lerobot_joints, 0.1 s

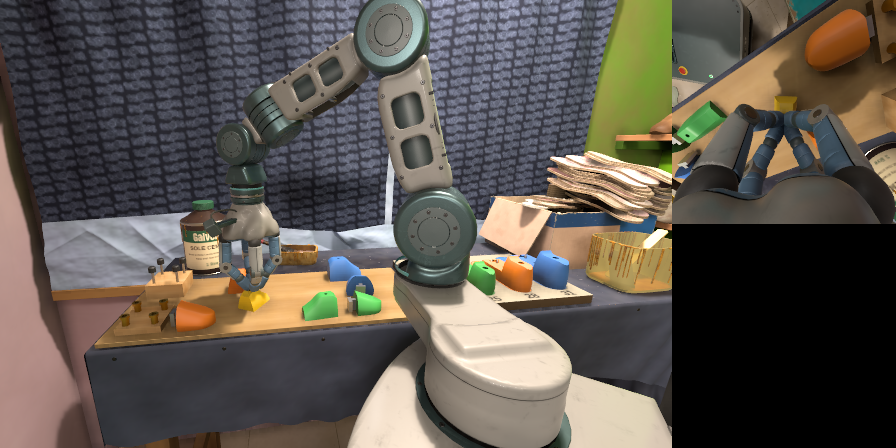R joints 50 -64 9 118 0 53 47, 485 -49 60, 1 0 -100, 83 -55 1, 3, tips 0 -11 156, 11 0 156, 0 10 158, -11 0 157. Torso joints 447. Base. Camera 55 339 324, 51 -82 -25, -85 -53 1
{"j1.pos": 50.0, "j2.pos": -64.0, "j3.pos": 8.7, "j4.pos": 117.6, "j5.pos": 0.3, "j6.pos": 53.4, "j7.pos": 47.2, "grip.pos": 2, "thumb_x.pos": 0.0, "thumb_y.pos": -11.3, "thumb_z.pos": 155.9, "index_x.pos": 10.9, "index_y.pos": 0.0, "index_z.pos": 155.9, "middle_x.pos": 0.0, "middle_y.pos": 10.2, "middle_z.pos": 158.1, "ring_x.pos": -10.7, "ring_y.pos": 0.0, "ring_z.pos": 157.3, "t1.pos": 446.7, "forward.pos": 0.0, "left.pos": 0.0, "turn_left.pos": 0.0}

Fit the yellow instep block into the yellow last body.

{"j1.pos": 50.6, "j2.pos": -64.4, "j3.pos": 8.2, "j4.pos": 119.0, "j5.pos": 0.5, "j6.pos": 53.0, "j7.pos": 47.0, "grip.pos": 0, "thumb_x.pos": 0.0, "thumb_y.pos": -8.4, "thumb_z.pos": 154.8, "index_x.pos": 5.5, "index_y.pos": 0.0, "index_z.pos": 153.7, "middle_x.pos": 0.0, "middle_y.pos": 0.1, "middle_z.pos": 153.0, "ring_x.pos": -2.8, "ring_y.pos": 0.0, "ring_z.pos": 152.8, "t1.pos": 446.4, "forward.pos": 0.2, "left.pos": 0.0, "turn_left.pos": 0.0}
